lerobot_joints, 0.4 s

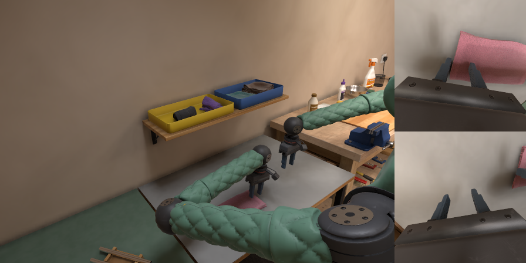R joints 97 64 -109 125 86 -74 60, 620 -294 114, 0 7 -100, 0 100 7, 51. L joints 69 21 -85 110 69 -100 85, 625 -73 40, 1 12 -99, 4 99 12, 42. Torso joints 650. Camera -49 678 856, 75 -50 -43, -57 -82 -6
{"right_j1.pos": 96.6, "right_j2.pos": 63.8, "right_j3.pos": -109.0, "right_j4.pos": 124.5, "right_j5.pos": 86.5, "right_j6.pos": -73.9, "right_j7.pos": 60.3, "right_grip.pos": 47, "left_j1.pos": 68.6, "left_j2.pos": 21.0, "left_j3.pos": -85.3, "left_j4.pos": 109.5, "left_j5.pos": 68.7, "left_j6.pos": -100.3, "left_j7.pos": 84.5, "left_grip.pos": 39, "t1.pos": 649.5}

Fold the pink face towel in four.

{"right_j1.pos": 96.6, "right_j2.pos": 63.8, "right_j3.pos": -109.0, "right_j4.pos": 124.5, "right_j5.pos": 86.5, "right_j6.pos": -73.9, "right_j7.pos": 60.3, "right_grip.pos": 47, "left_j1.pos": 67.5, "left_j2.pos": 21.1, "left_j3.pos": -85.7, "left_j4.pos": 108.8, "left_j5.pos": 67.6, "left_j6.pos": -99.2, "left_j7.pos": 84.3, "left_grip.pos": 39, "t1.pos": 649.5}
